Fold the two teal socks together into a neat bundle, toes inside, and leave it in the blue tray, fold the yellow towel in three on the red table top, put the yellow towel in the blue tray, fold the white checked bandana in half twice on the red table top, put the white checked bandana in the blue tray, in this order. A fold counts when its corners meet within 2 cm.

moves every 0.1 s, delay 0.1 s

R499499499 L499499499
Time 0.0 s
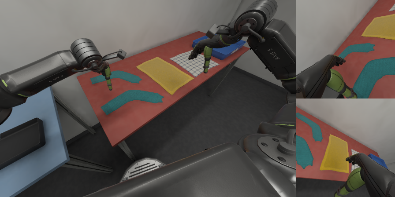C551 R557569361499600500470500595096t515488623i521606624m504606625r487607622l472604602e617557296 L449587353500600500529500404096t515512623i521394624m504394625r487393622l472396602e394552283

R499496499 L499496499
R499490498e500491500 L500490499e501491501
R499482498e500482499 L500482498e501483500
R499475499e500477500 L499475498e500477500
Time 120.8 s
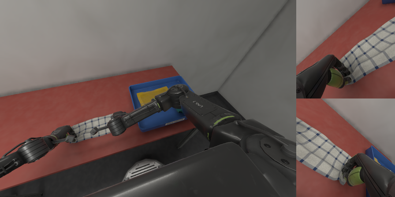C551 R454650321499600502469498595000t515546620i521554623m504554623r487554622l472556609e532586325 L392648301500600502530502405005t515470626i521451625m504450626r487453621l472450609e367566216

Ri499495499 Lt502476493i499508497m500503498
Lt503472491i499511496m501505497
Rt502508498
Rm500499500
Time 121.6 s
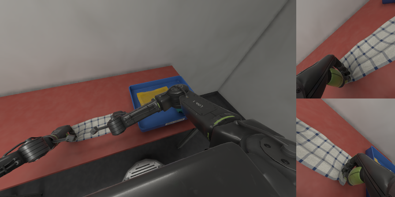C551 R454649321499600502469498595000t514546621i521553624m504553623r487553622l473554609e533586325 L392648302500600502530502405000t514465625i520450625m504449625r487453621l472451609e367566216

R503498499t501483503i500513502m500511502r500512500l499515501 Li500513495
R502496499t500475504i500518502m500516502r501516500l500515500
R502494499499500500500t500477503i500518501m500517501r501511499l501513499
R502493499t500488501r500510500l501508499
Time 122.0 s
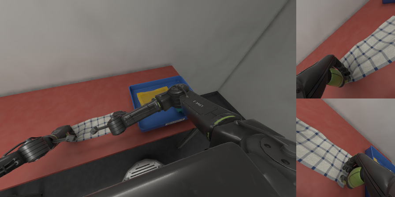C551 R454648321499600501469499595030t515524625i521571626m504569625r488568622l472570610e533585325 L392648301500600502530502405000t514465625i521451625m504449625r487453621l472451609e367566216

R502493499i500503500m500505500l500506499
R501493499
R501493499500500499500m500499500
R501494499
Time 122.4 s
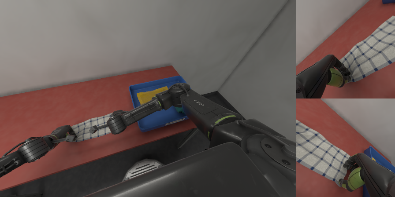C551 R455645320500600501469500595038t515520625i521574626m504574625r487573622l472576609e533584326 L392648301500600502530502405000t514465625i521451625m504449625r487453621l472451609e367566216

R501494498
R502494498
R502494499
hold
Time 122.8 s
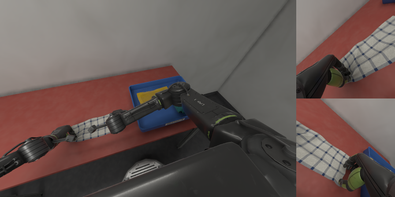C551 R455643320500600500469500595038t515520625i521574626m504573625r487573622l472576609e533583326 L392648301500600502530502405000t514465625i521451625m504449625r487453621l472451609e367566216

hold
hold
R497504499
R493511498500500501500
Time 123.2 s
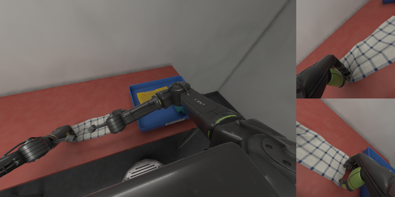C551 R454644320500600500469500595038t515520625i521574626m504573625r487573622l472576609e533584326 L392648301500600502530502405000t514465625i521451625m504449625r487453621l472451609e367566216

R493514498
R497514499
R500510499
R501506499
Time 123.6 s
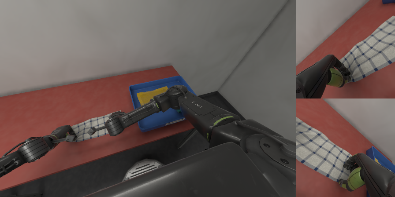C551 R452649320499600501469499595038t515520625i521573625m504573625r487573622l472576609e531587324 L392648301500600502530502405000t514465625i521451625m504449625r487453621l472451609e367566216

hold
hold
R501504499m500501501
R502503499i501500500
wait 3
Rt500505500i500495500m500496501r500494500l500494500
R501503500500500500500
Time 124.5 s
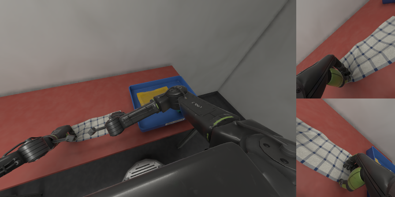C551 R452649320499600501469499595037t515520624i521573625m504573625r487573622l472576609e531587324 L392648302500600502530502405000t515465625i521451625m504449625r487453621l472451609e367566216

R501503501t500505500i500495500m500496500r500494500l500494500
R501503502t500505500i500495500m500495500r500494500l500495500
R501503502t500505500i500495500m500495500r500494500l500495500
R501503502t500505500i500495500r500494500l500495500
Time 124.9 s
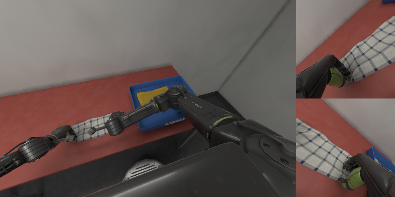C551 R452649321499600501469499595026t515525625i521567625m504567625r487565622l472568609e531587324 L392648302500600502530502405000t515465625i521451625m504449625r487453621l472451609e367566216

R501503502t500505500i500495500m500496501r500494500l500495500
R501503503t500506500i500495500m500496501r500494500l500495500
R501503503t500506500i500494500m500495501r500494500l500495500
R501503503t500507500i500494500m500495500r500494500l501495500
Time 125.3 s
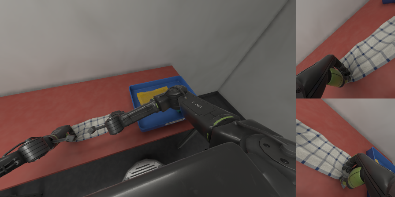C551 R451649322499600501469499595017t515529625i521561626m504561625r487557622l472562609e531587324 L392648302500600502530502405000t515465625i521451625m504449625r487453621l472451609e367566216

R501503503t500508500i500494500m500495500r500494500l501495500
Rt501508499i500493500m500495500r500494499l500495500
R502503502t501503499i500493499m500495500r500494499l500496500
R501503503i500492499m500494500l500495500
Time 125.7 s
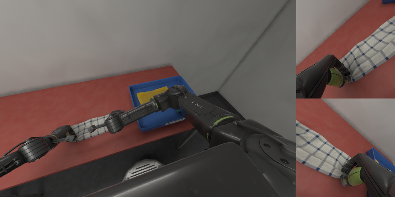C551 R451649323499600501469499595005t515534625i521554626m504556626r487550622l472555609e531586324 L392648302500600502530502405000t515465625i521451625m504449625r487453621l472451609e367566216

R501503503i500493498m500494499l500495500
R501503502m500494500l500495500
R502503502t500505499i499500500m500499500
Rt501514497i499497499m500498499
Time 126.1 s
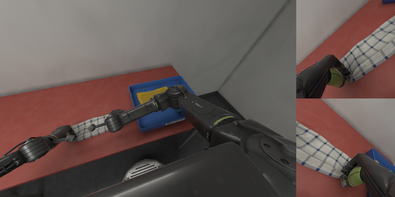C551 R450649324499600501469499595002t515532625i521548625m504549626r487547621l472549609e531586324 L392648302500600502530502405000t514465625i521451625m504449625r487453621l472451609e367566216

Rt502521493i499492497m500497498
Rt503524491i499489495m501495497
hold
R502503500
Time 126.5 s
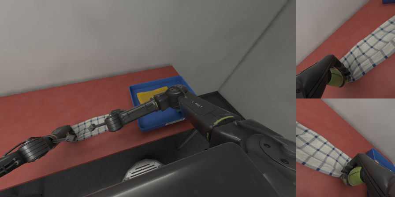C551 R450649324499600501469499595000t515536624i521549625m504550625r487547621l472549609e531586324 L392648302500600502530502405000t514465625i521451625m504449625r487453621l472451609e367566216

hold
hold
R501489502 L499488501499499500500
R501474505 L498473504
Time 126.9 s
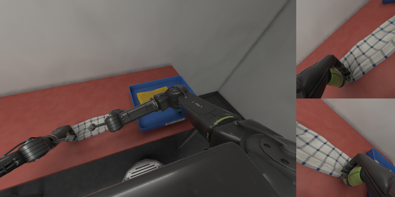C551 R451647324499600501469499595000t515537624i521549625m505550625r487547621l472549609e531586325 L392647301500600502531502405000t515465625i521451625m504449625r487453621l472451609e367565216

R501462506500500499500 L499461507499500500500
R502458505e500478509 L501457506
R503457504e500476509 L501456506499500500500
R504457504499500500500e501477508 L501457506
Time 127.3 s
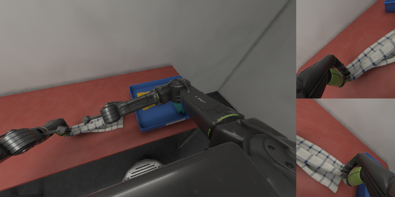C551 R451631326500600501469499595000t515537624i521549625m505550625r487547621l472549609e532577328 L392629304500600500531500405000t515465625i521451625m504449625r487453621l472451609e367560213

R504457504e501478507 L501457507499500500500
R504457503e500478506 L501458507
R504457502e500478505 L502458506
R505458501e499478504 L503457504
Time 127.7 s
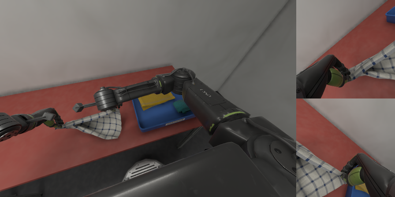C551 R452612328500600500469500595000t515537624i521549625m505550625r487547621l472549609e533567331 L392611307500600499531499405000t515465625i521451625m504449625r487453621l472451609e367557214

R505457500 L503457503
R505458498e498471503 L503458501
R504457497e499460503 L502457499
R503457496e501452501 L502458497
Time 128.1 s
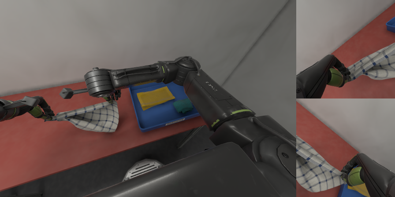C551 R454594328500600500470500595000t515537624i521550625m505550625r487547621l472549609e533554332 L393593308500600500531500405000t515465625i521451625m504449625r487453621l472451609e366554215

R503458495e502450498 L503459496
R503460494e502453495 L503459495
R503467495e502463494 L502466496
R502474496e501476495 L502475497
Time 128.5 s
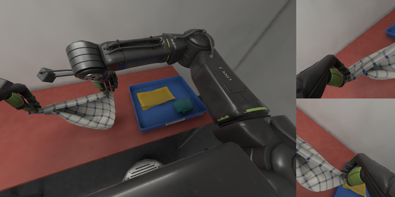C551 R454577326500600500469500595000t515537624i521550625m505550625r487547621l472549609e534534331 L393576306500600500531500405000t515465625i521451625m504449625r487453621l472451609e366551218

R502485498 L502486498
hold
hold
hold
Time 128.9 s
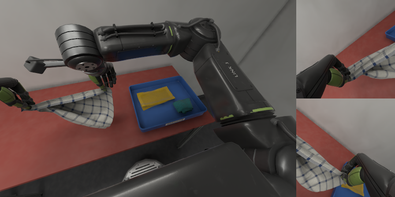C551 R454573325500600500470501595000t515537624i521550625m505550625r487547621l472549609e534531330 L393573306500600499531499405000t515465625i521451625m504449625r487453621l472451609e366551219

hold
hold
hold
hold
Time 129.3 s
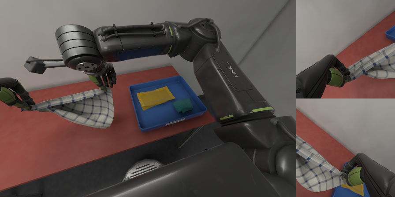C551 R454573325500600500470501595000t515537624i521550625m505550625r487547621l472549609e534531330 L393573306500600499531499405000t515465625i521451625m504449625r487453621l472451609e366551219

hold
hold
hold
hold
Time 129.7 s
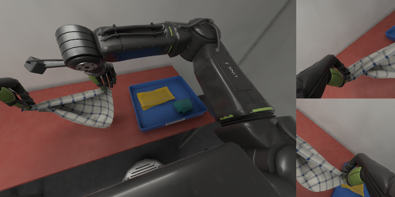C551 R454574325500600500470501595000t515537624i521550625m505550625r487547621l472549609e534531330 L393573306500600499531499405000t515465625i521451625m504449625r487453621l472451609e366551219

hold
hold
hold
hold
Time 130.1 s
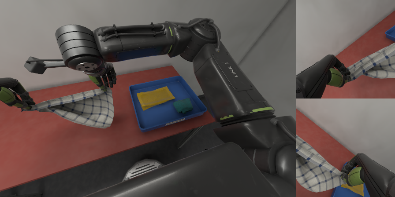C551 R454574325500600500470501595000t515537624i521550625m505550625r487547621l472549609e534531330 L393573306500600499531499405000t515465625i521451625m504449625r487453621l472451609e366551219

hold
R497503513 L497502513
R493507526 L493507526
R491510535 L491511535
